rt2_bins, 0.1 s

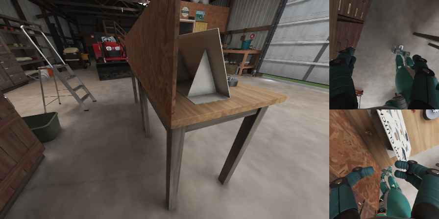R 480 -507 367, 0 -1 -100, -76 -64 1, 42, tips 0 -30 130, 12 29 131, -12 29 130. L 446 356 425, 0 0 -100, 0 -100 0, 126, tips 0 75 145, 12 -74 147, -12 -74 147. Base. Head -46 30. Camera 171 -64 212, 60 -62 -50, -72 -70 0

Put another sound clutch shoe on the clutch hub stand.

0 128 128 128 128 128 128 171 128 128 128 128 128 128 128 128 128 128 128 128 128 128 128 0 128 128 128 128 128 128 128 128 128 138 138 125 128 128
